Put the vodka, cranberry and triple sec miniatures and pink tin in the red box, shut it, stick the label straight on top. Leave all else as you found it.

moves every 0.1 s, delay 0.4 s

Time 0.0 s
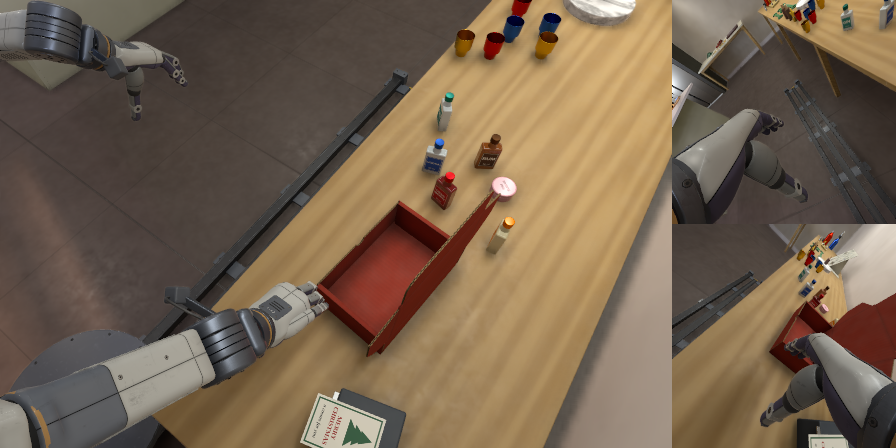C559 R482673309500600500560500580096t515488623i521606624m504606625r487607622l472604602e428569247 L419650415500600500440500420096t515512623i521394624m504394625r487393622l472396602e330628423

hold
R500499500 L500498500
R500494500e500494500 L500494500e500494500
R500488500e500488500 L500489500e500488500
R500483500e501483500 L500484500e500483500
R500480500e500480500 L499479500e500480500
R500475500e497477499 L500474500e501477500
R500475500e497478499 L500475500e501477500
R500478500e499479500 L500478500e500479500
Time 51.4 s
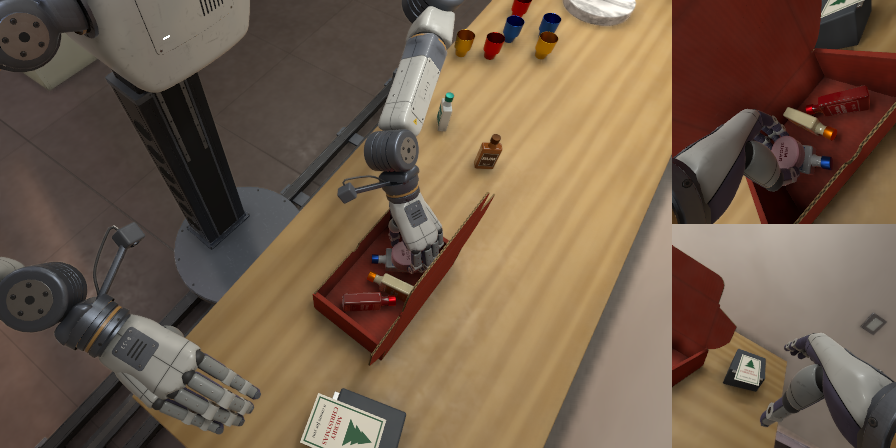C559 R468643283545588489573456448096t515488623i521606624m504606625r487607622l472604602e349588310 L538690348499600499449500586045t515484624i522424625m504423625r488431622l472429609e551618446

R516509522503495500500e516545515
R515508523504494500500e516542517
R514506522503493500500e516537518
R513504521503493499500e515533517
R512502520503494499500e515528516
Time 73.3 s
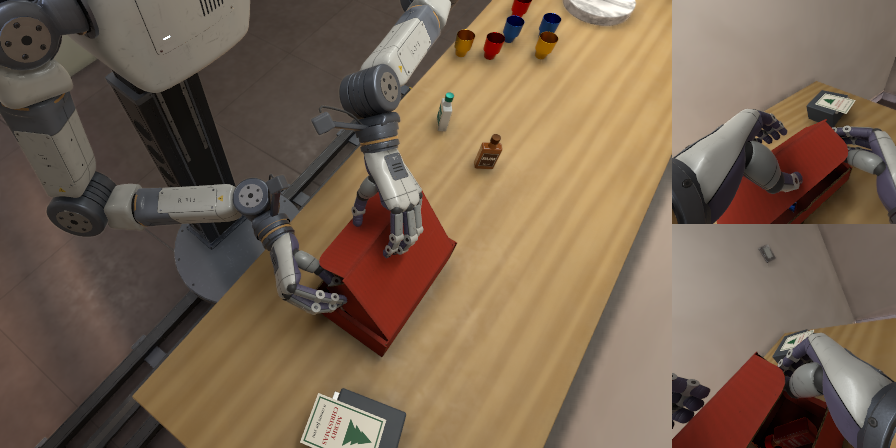C559 R505668319589529465467490406000t517539625i521554626m504553626r488549621l472550609e390666364 L520653339478591466439514578064t516493624i521414625m504414625r487414622l473411609e551620450

R478508501490490508500t498487498i500508500r500512500e469485478 L500501500t498500500
R484509497490490508500t499497499i500501500m500503500l501505500e475485478 Lt498500500
R490513496492493506500t500502501r500503500l500502500e485490484
R494517497494495504500t500504501 L501502500
R499517498 L501508502499499500500t498500500
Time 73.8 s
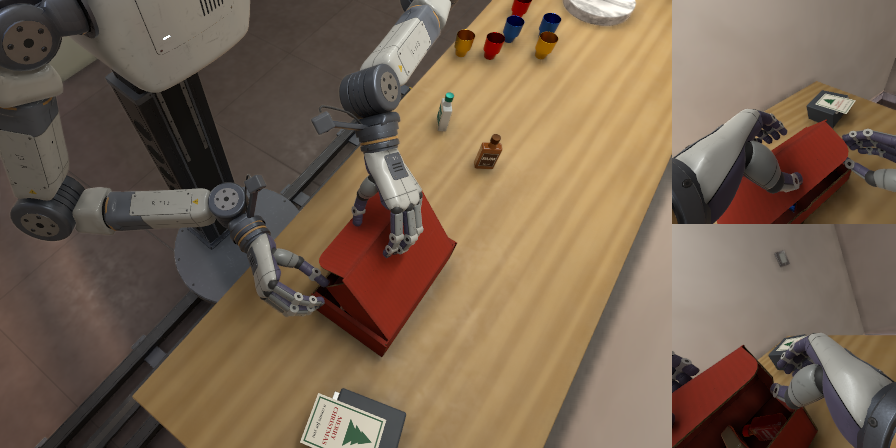C559 R495672322590534472480475405028t515524624i521568625m504566625r488565622l472568610e377663360 L520653339478591466439514578064t515493624i521414625m504414625r487414622l473411609e551619450

R501516499 L501515503499497500500
R501510500 L501521503499497499500
L502524502498497498500
Rt495495501 L502525501496498496500t496499500
L502525500496500495500
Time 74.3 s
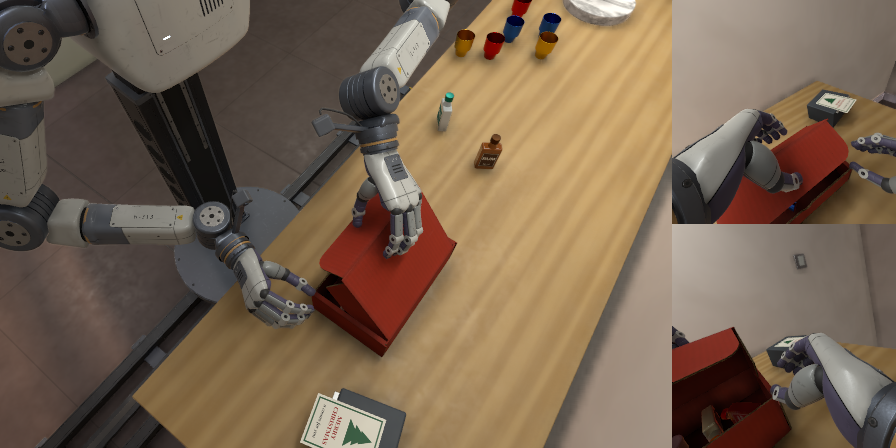C559 R491679321589539477492464407027t516526624i521568625m504568625r488569621l472571609e370658353 L520655339478591465438515577064t516493624i521414625m504414625r487414622l473411609e551620451

Rt493494501 L502524499496500494500t496497501e492513506
Rt493493501 L502524500495500493500t496496501
Rt492492500 L499523502493500491500t496495500
Rt491492500 L496520503492500489500t496494500
Rt489492500 L495515503492500490500
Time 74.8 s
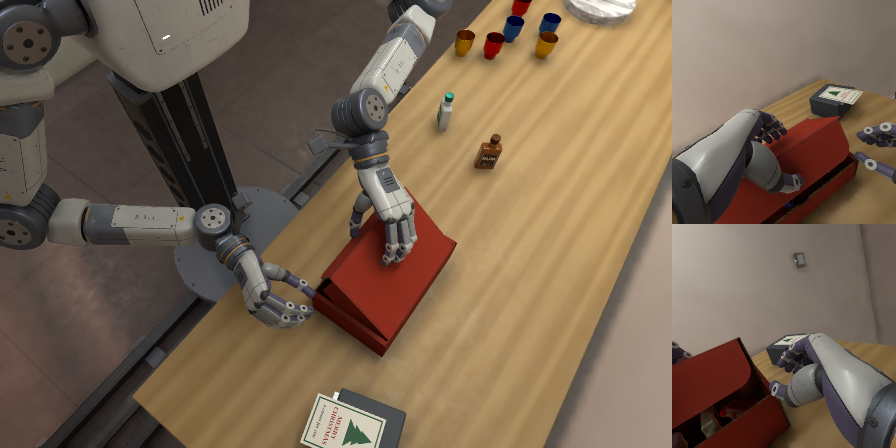C559 R491680321589538477492464407024t519529624i521568625m504568625r488569621l472571609e370658353 L520666340484590460437522575067t516496624i521414625m504414625r487414622l473411609e547628454

L496511502494500492500t500496500i500504500m500502500l500506500
Rt488492500 L499506500497500495500t502494500i500505500m500503500
Rt487492500 Ll500505499
Li500503500m500503500
Rt486492500 Lt500494500
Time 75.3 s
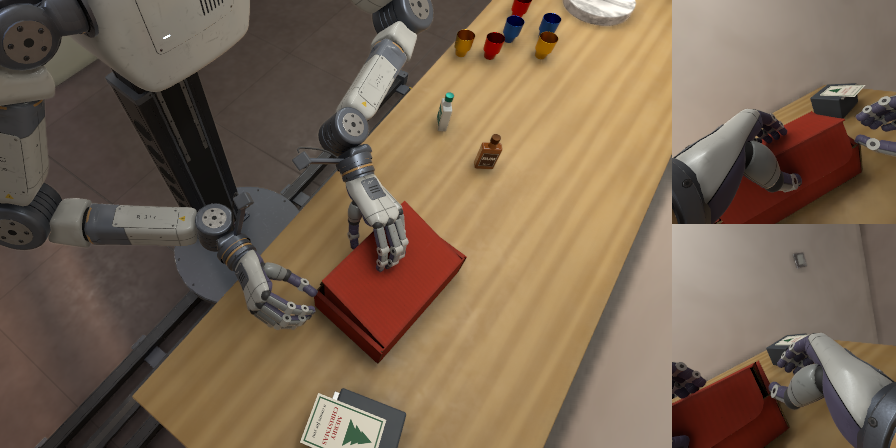C559 R492680321590538477491464407026t519527624i521568625m504568625r488569621l472571609e370658353 L518676342498586449442540571065t513494625i521414625m504413625r487413622l473412609e540638459

Rt486484500i500507500m500507500r500507500l500507500 L501501499t500495500i500501500
R499504499t485477499i500512500m500512500r500512500l500511500 L501498499500501501500t500497500i500499500
R499504498t485474498m500511500 L501495499502503503500t500498500i500498500m500502500
R499504498t484474498l500506500 L500490500504506505500t500499500
R499504498t484475497 L500486500505508507500m500501500e519476497
R499501498501498505500t484477497 L501481499506506509500t501499500i500499500e521471493
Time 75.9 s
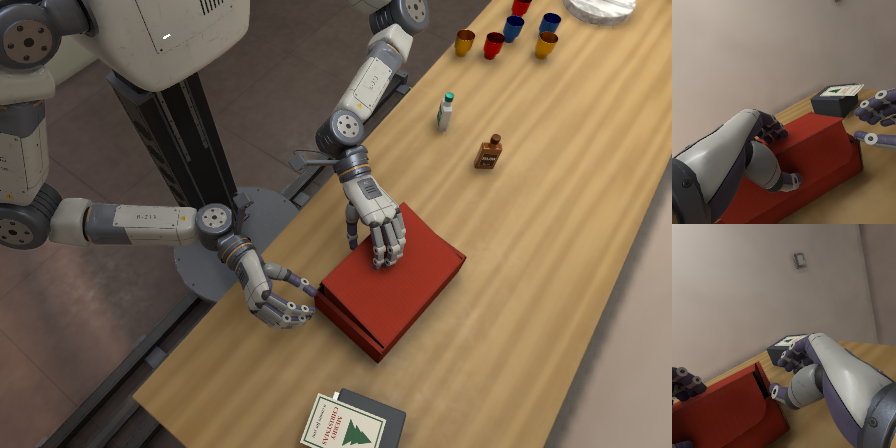C559 R492680321590538477491464407031t518526624i521572625m504572625r488573622l472575610e370658354 L518676342500585448443543570062t514493624i521419625m504414625r487413622l473418609e539639460

R500497497503496508500t484478497 L503478497508503510500t501498500i500496500m500498500l500493500
R501495497505494510500t484481497 L503478496509502509500
R501498499503496508500 L502487497506501505500m500499500
R501496499501498503500t505507501 Lt500498500
R500499500t512515503
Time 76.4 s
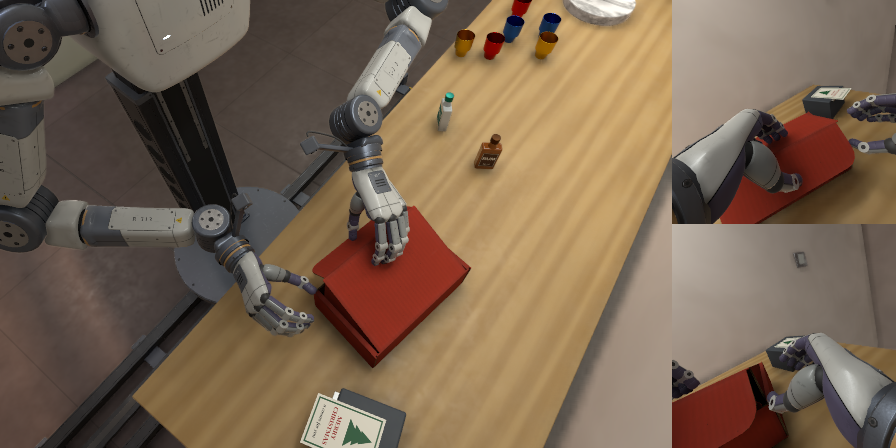C559 R491678319589541479493465407054t515512624i521580625m504580625r488581621l472583610e370657352 L518669342485589457446529579063t515494624i521417625m504415625r487413622l473418609e546630459

Rt512515502
Rt507509501 L500500500
hold
R500499500 L500499500501500501500
R501495499502498502500 L501495499502500502500
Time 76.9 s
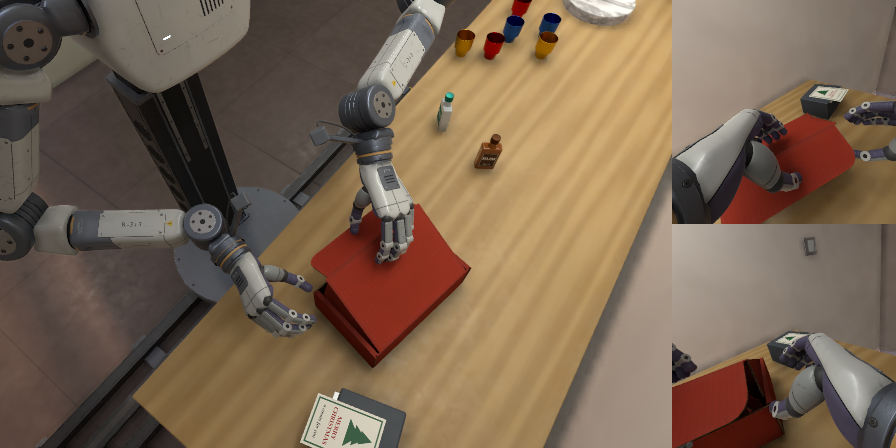C559 R492677318586549485501469405059t510507624i521580625m504580625r488581621l472583610e368655347 L518665342479591463445520581064t515493624i521414625m504414625r487413622l473411609e550623455

R502492498503496505500 L501490499503500503500
R504493497505494509500 L502489498503500504500t500501500
R505496498507492512500 L502490498503500504500
R505498498508491514500 L502494498
R505500498507491514500
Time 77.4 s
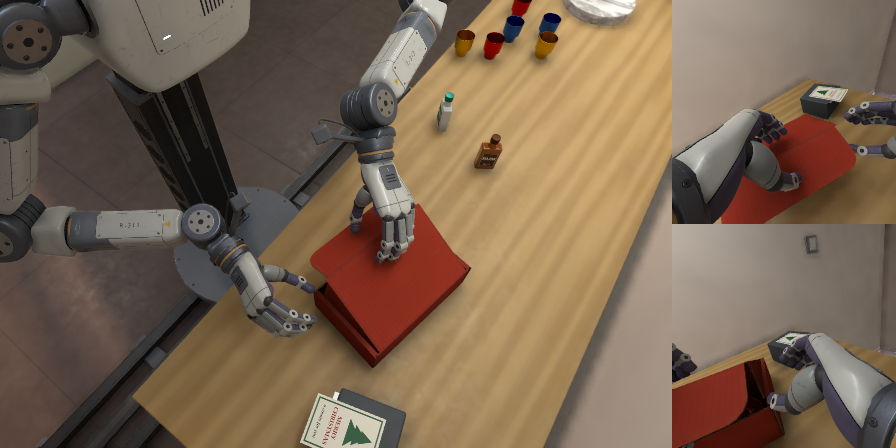C559 R492676318585551487503471404053t515513624i521580625m504580625r488581621l472583610e368654346 L518663342477591465445517582063t515492624i521414625m504414625r487413622l473411609e551622455

R505500499507491514500
R505500499508492514500
R506501499508492514500
R506502500508491514500e518482474
R506502500508491514500e519483476
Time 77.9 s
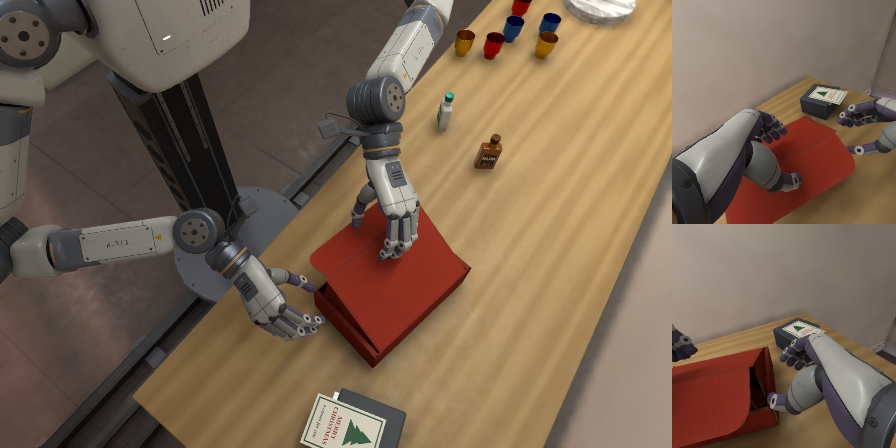C559 R494675317572569507522486404052t515513624i521580625m504580625r488581621l472583610e370647330 L519660341473591468444512582064t515493624i521414625m504414625r487413622l473411609e552618453

R507502500508491514500e521486480
R507503500508492514500e522489484
R507503500507492513500
R505502501505494510500
R503501501504496506500
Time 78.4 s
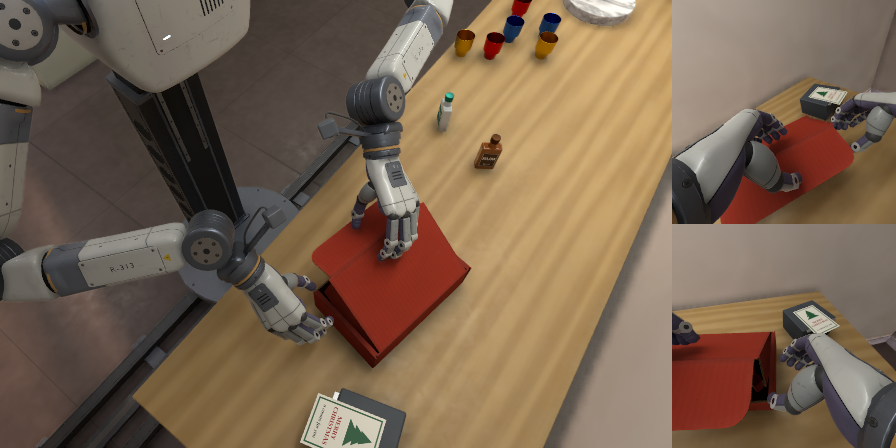C559 R496676318550582528538508408052t515513624i521580625m504580625r488581621l472583610e379638316 L519660341473591468444512582064t515493624i521414625m504414625r487413622l473411609e552618453

R501500501502498503500
R500500500
hold
hold
R499507500500502499500 L499501501501503501500
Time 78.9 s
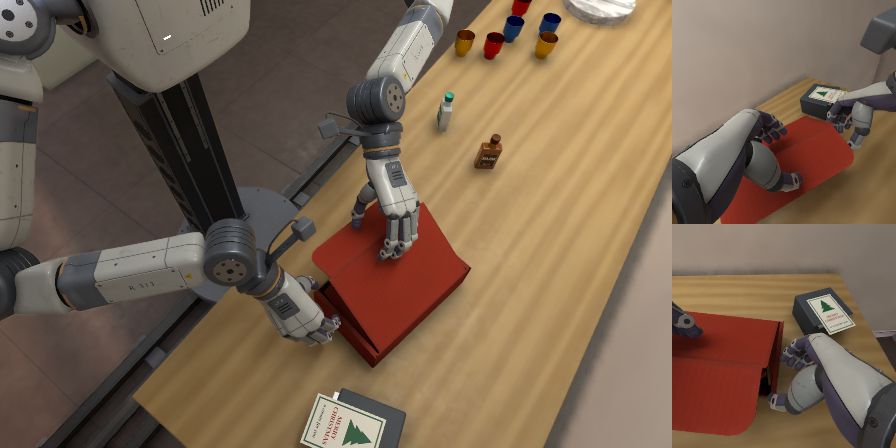C559 R498678319531586541545525414052t515513624i521580625m504580625r488581621l472583610e388634310 L519660341473591468444512582064t515493624i521414625m504414625r487413622l473411609e552618453

R497513500501504499500 L498501502501505501500
R498516500501502499500 L497501503501506501500
R500515500500498498500 L498503502501505501500
R501511500 L501508499500503499500
R500505500 L504513496497501497500
Rt498502500 L505513495495500495500t499499500
